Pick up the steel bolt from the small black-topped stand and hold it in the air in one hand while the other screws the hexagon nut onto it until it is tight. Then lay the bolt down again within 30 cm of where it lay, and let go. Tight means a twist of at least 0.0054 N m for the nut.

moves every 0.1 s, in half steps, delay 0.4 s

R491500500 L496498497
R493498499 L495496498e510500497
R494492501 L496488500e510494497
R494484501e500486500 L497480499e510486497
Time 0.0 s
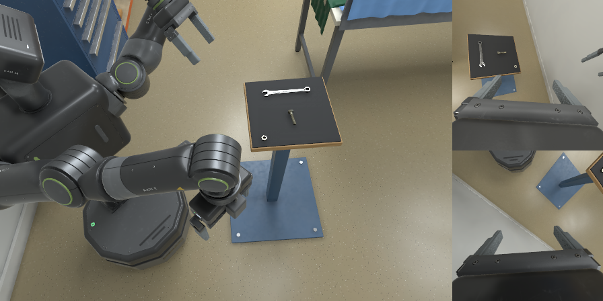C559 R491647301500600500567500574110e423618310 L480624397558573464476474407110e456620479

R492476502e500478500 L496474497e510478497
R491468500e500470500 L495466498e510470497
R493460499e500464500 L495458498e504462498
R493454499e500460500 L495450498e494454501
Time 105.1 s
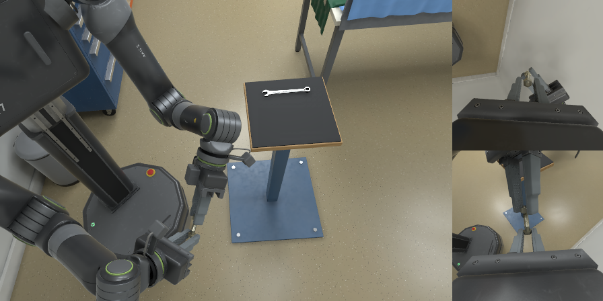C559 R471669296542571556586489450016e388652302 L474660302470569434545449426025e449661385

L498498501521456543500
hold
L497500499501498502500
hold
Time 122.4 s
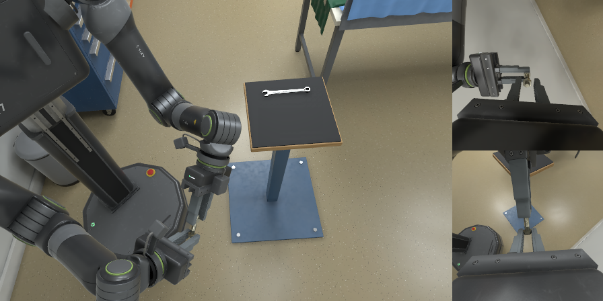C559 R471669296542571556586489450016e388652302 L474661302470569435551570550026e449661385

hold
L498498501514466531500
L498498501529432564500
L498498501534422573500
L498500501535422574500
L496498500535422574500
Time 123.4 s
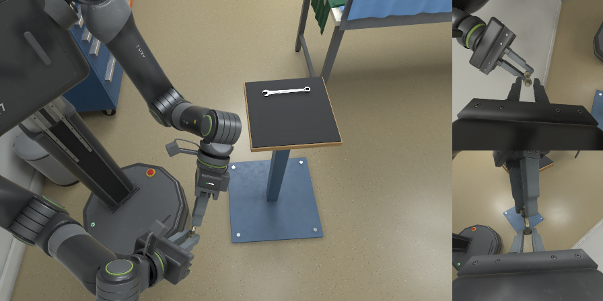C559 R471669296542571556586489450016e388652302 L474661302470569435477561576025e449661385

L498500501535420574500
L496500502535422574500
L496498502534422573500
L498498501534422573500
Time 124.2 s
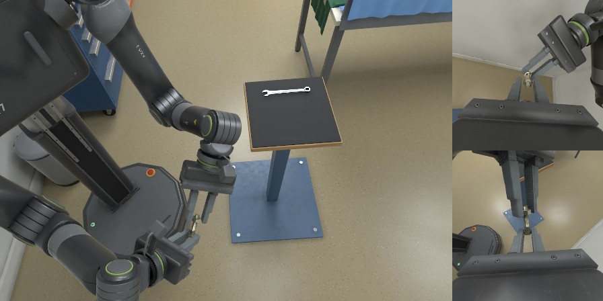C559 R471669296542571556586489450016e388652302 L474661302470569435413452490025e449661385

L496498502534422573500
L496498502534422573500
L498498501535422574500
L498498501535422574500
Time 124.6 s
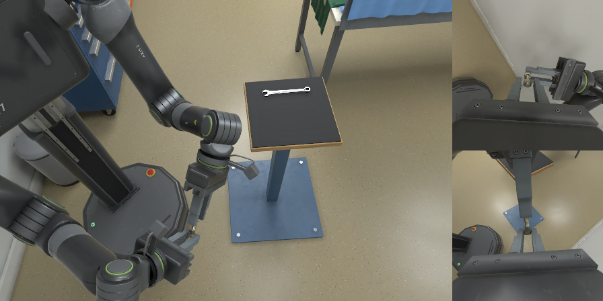C559 R471669296542571556586489450016e388652302 L474661302469569435474428436025e449661385

L497498499536422574500
L497498499535422574500
L498498501532426569475
L496500502520456542500
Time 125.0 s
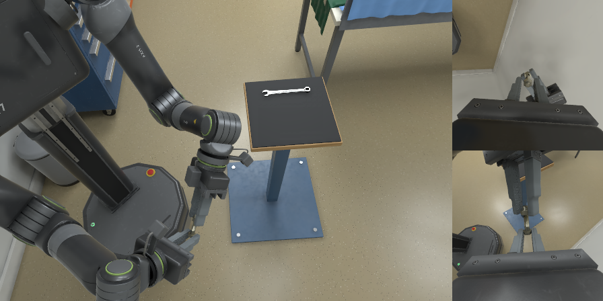C559 R471669296542571556586489450016e388652302 L474661302470569434553455428025e449661385

L496500502507486514500
hold
hold
hold
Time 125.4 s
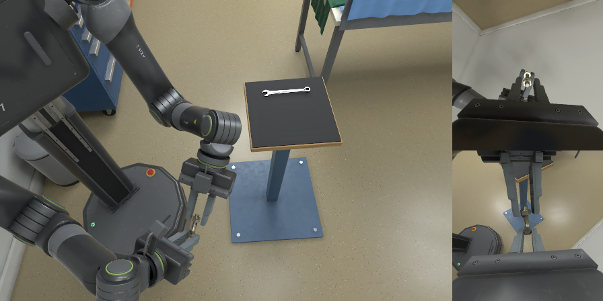C559 R471669296542571556586489450016e388652302 L474661302470569434595513470025e449661385

hold
hold
L498498501485534467500
L498498501471566436500
L498498501465576426500
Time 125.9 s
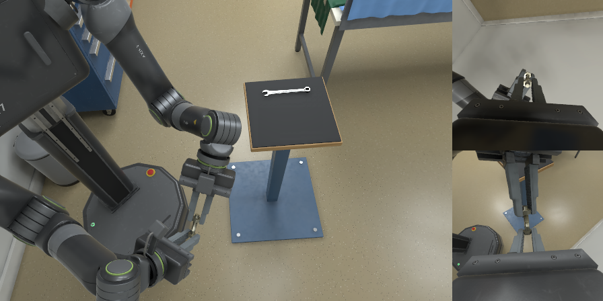C559 R471669296542571556586489450016e388652302 L474661302470569435595520477016e449661385

L497498499465578426500
L497498499465578426500
L498498501465578426500
L496498502465578426500
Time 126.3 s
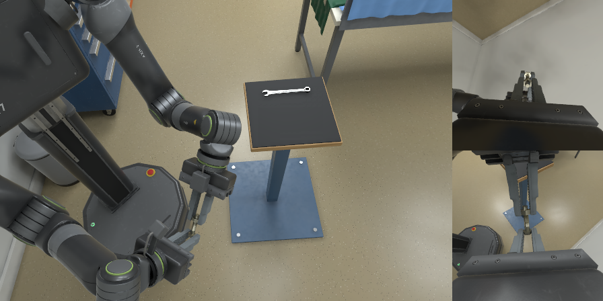C559 R471669296542571556586489450016e388652302 L474661302470569435583486447016e449661385

L496498502465580426500
L496498502465580426500
L498498501465578426500
L496498502465578426500
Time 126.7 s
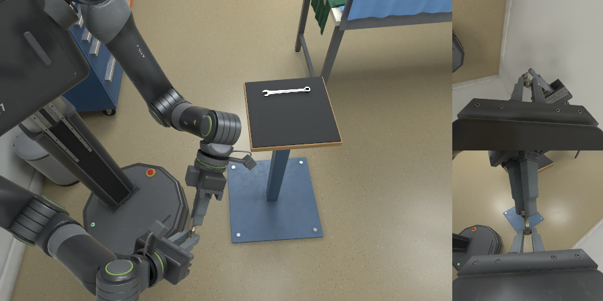C559 R471669296542571556586489450016e388652302 L474661302470569434518437425016e449661385

L496498502465578426500
L496500502465578426500
L498500501467580425500
L498500501467578425500
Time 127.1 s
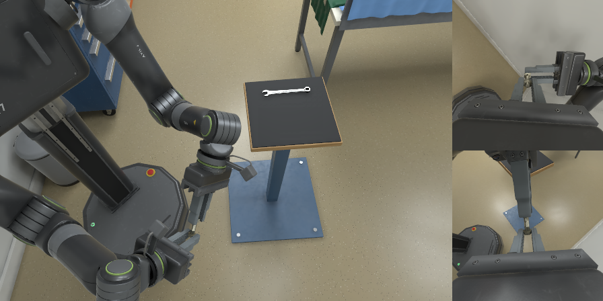C559 R471669296542571556586489450016e388652302 L474661301470569434440433457016e449661385

L499498503465578426500
L499498503465578426500
L498498501467578425500
L498500501467578425500
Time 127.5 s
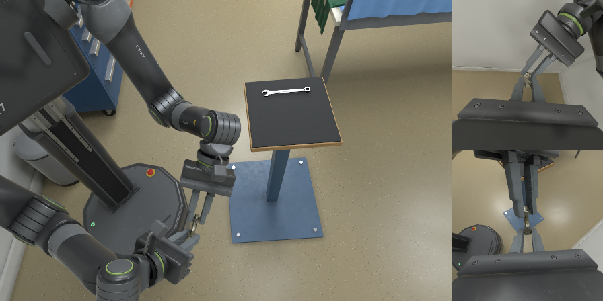C559 R471669296542571556586489450016e388652302 L473661301470569434405477520016e449661385

L498500501465578426500
L498500501465578426500
L499498503467578425500
L499498503467578425500
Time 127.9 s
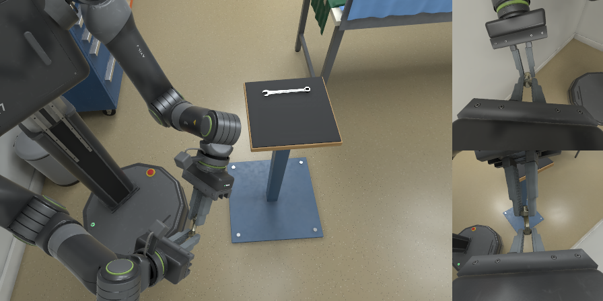C559 R471669296542571556586489450016e388652302 L473661301470569434438538568016e449661385

L498498501468572431510
L498498501479544457509
hold
L498498501501502497500
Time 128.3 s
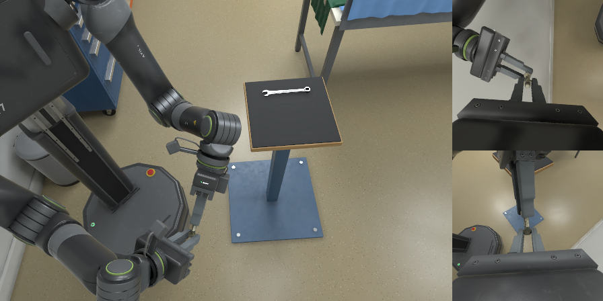C559 R471669296542571556586489450016e388652302 L473661302469569434515571568016e449661385

hold
hold
hold
hold
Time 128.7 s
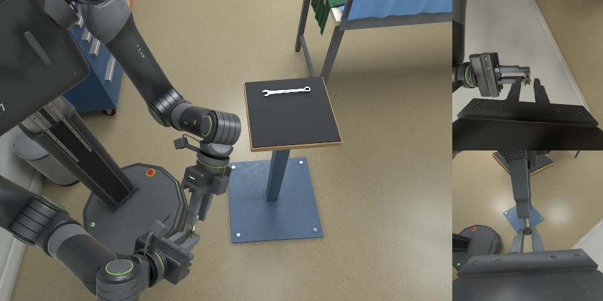C559 R471669296542571556586489450016e388652302 L473661302470569434550570550026e449661385

hold
L498498501514466531500
L498498501528432562500
L498500501534422573500
L497500499535422574500
L497498499535422574500
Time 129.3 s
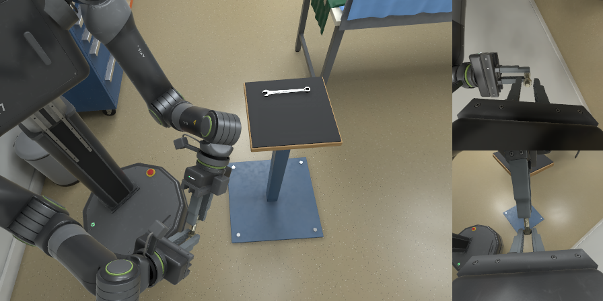C559 R471669296542571556586489450016e388652302 L473661302470570435551570551025e449661385

L496498502535422574500
L496498502534422573500
L498498501534422573500
L498498501535420574500
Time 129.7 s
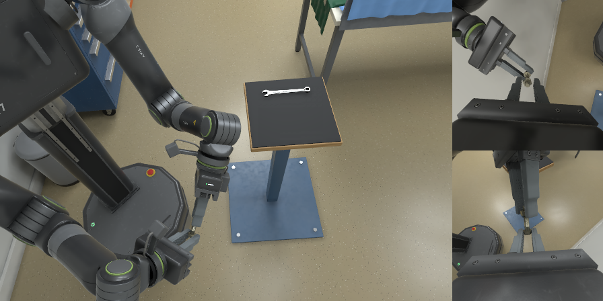C559 R471669296542571556586489450016e388652302 L474661301470569435477561576025e449661385

L498498501535420574500
L498498501534422573500
L496498502535422574500
L496498502535420574500
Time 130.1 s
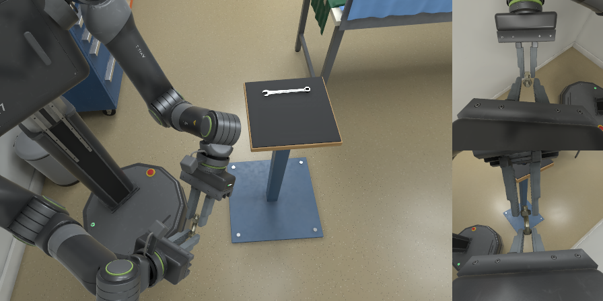C559 R471669296542571556586489450016e388652302 L473661301470569435415511551025e449661385

L498498501534422573500
L497498499534422573500
L497498499535420574500
L498498501535422574500
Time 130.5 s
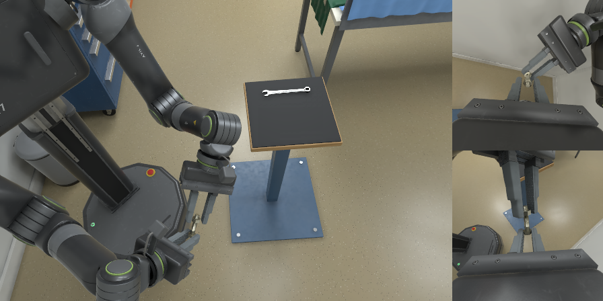C559 R471669296542571556586489450016e388652302 L473661302470569435413452490025e449661385

L498500501535422574500
L498500501535422574500
L496498502535422574500
L496498502535422574500
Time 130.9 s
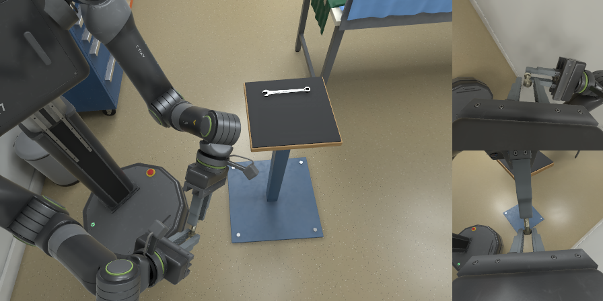C559 R471669296542571556586489450016e388652302 L473661301470569434473428436025e449661385

L498498501535422574500
L498498501535420574500
L497498499534426568475
L496498500520456542500
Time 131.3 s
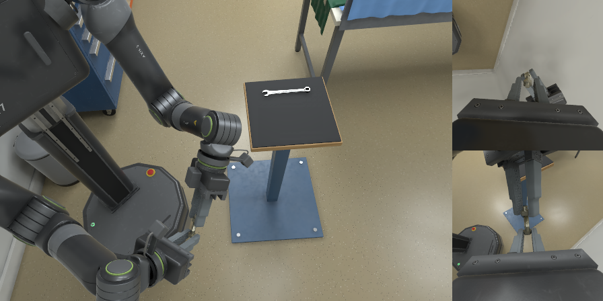C559 R471669296542571556586489450016e388652302 L474661302470569434553455428025e449661385

hold
L498500501501498502500
hold
L498498501
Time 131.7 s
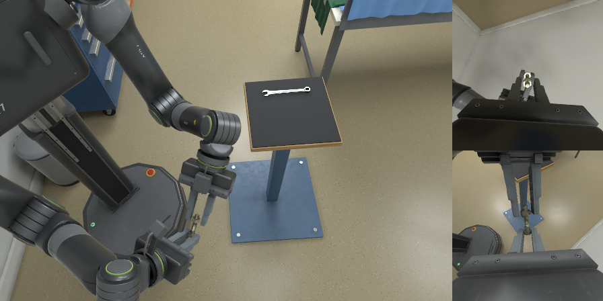C559 R471669296542571556586489450016e388652302 L474661302470569434595513470025e449661385

hold
hold
L498498501485534467500
L498498501471568436500
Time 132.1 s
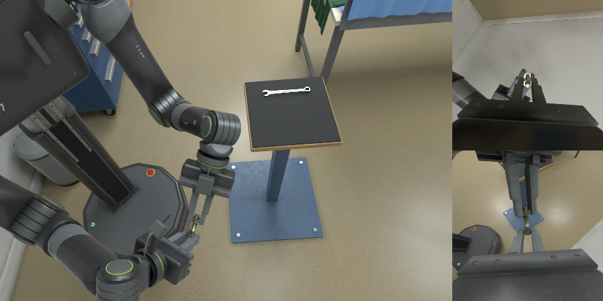C559 R471669296542571556586489450016e388652302 L473661301470569434595520477016e449661385

L498500501466576427500
L498500501465576426500
L496500502465578426500
L498498501465578426500
L498498501465578426500
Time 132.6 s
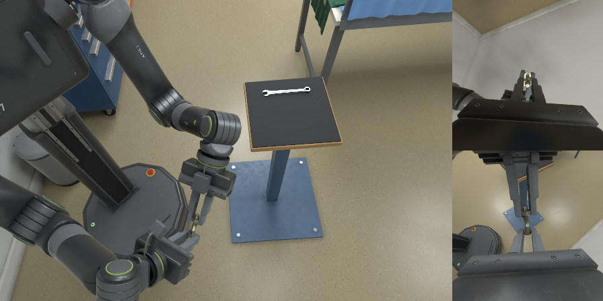C559 R471669296542571556586489449016e388652302 L473661301470569435588493452016e449661385

L498498501467578425500
L498498501466580423500
L498500501465580426500
L498500501465578426500
